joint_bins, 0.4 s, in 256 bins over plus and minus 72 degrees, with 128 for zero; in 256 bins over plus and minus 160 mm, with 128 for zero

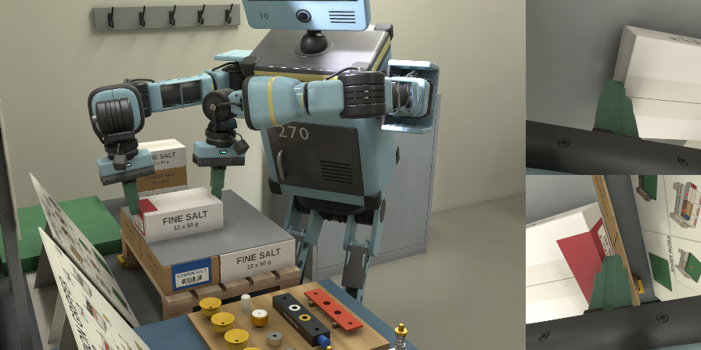R joints 111 31 -82 70 92 -96 -10, 598 -215 984, -7 8 -99, 75 -65 -11, 0. L joints 124 0 -98 88 97 -78 137, 446 -98 985, 8 -7 -99, 76 -64 10, 0. Torso joints 436. Base. Camera 1546 572 1453, -85 -42 -31, -44 90 -1

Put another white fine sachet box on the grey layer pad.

129 128 128 125 128 128 125 0 130 130 128 133 128 129 130 1 128 128 128 128
